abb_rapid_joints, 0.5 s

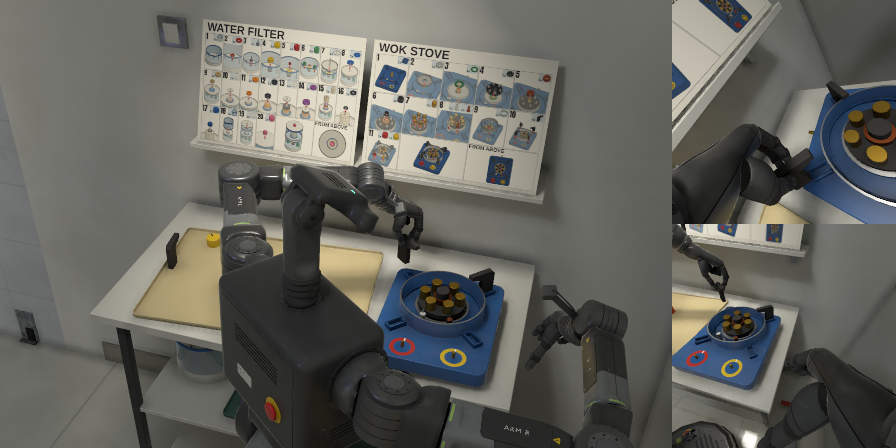R joints 81 52 -75 97 -76 61 -163, 478 -136 199, -36 36 -86, 83 55 -11, 96, tips 15 -12 123, 21 106 124, 4 106 125, -13 107 122, -28 104 102. L joints 88 67 -87 101 67 -58 35, 535 346 169, 1 0 -100, -100 7 -1, 9, tips 15 -35 124, 23 -59 125, 6 -59 125, -10 -42 56, -22 -41 51. Torso joints 299. Base. Camera -543 -887 1309, 48 68 -56, 82 -57 0
T_ROB_R: MoveAbsJ [80.7,51.8,-75.1,96.8,-76.4,60.7,-162.6], vmax, fine, tool0;
T_ROB_R: g_MoveTo 96.0;
T_ROB_R: Set_thumb [14.9,-12.0,123.1];
T_ROB_R: Set_index [21.1,105.6,124.2];
T_ROB_R: Set_middle [4.0,106.3,125.3];
T_ROB_R: Set_ring [-12.5,106.7,121.6];
T_ROB_R: Set_little [-28.1,104.4,102.2];
T_ROB_L: MoveAbsJ [87.6,67.3,-86.7,100.6,67.4,-57.6,35.4], vmax, fine, tool0;
T_ROB_L: g_MoveTo 8.8;
T_ROB_L: Set_thumb [15.0,-35.1,124.0];
T_ROB_L: Set_index [23.0,-59.1,125.2];
T_ROB_L: Set_middle [6.4,-58.7,125.4];
T_ROB_L: Set_ring [-10.3,-41.9,56.2];
T_ROB_L: Set_little [-21.7,-41.4,51.3];
Set_torso [298.5];
Set_base [0.0,0.0,0.0];

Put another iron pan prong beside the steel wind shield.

T_ROB_R: MoveAbsJ [80.7,51.9,-75.0,97.0,-76.4,60.7,-162.6], vmax, fine, tool0;
T_ROB_L: MoveAbsJ [83.7,63.3,-87.2,98.5,65.6,-53.2,34.1], vmax, fine, tool0;
T_ROB_L: g_MoveTo 0.0;
T_ROB_L: Set_thumb [17.0,-53.2,116.9];
T_ROB_L: Set_index [21.5,-50.1,121.2];
T_ROB_L: Set_middle [5.9,-49.0,120.2];
T_ROB_L: Set_ring [-10.5,-42.2,56.0];
T_ROB_L: Set_little [-21.2,-41.4,51.2];
